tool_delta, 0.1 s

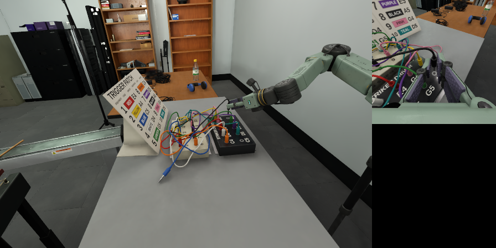R 192 328 737, -59 46 67, 75 1 66, 13. Base. Camera 447, -3 49 87, 100 6 0

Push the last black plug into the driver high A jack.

R488500506500500501487 B500500500
